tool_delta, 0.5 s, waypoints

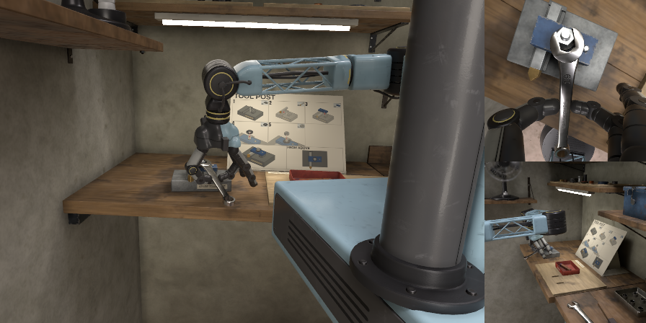R -64 281 908, -4 97 23, 91 -5 40, 15, tips 0 -20 157, 30 98 175, 0 18 160, -30 102 173. Base. Camera 326, 1 24 97, 100 -4 0

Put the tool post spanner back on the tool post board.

R491504476503473499485t500507497i500497502m500489495r500496502 B500500500
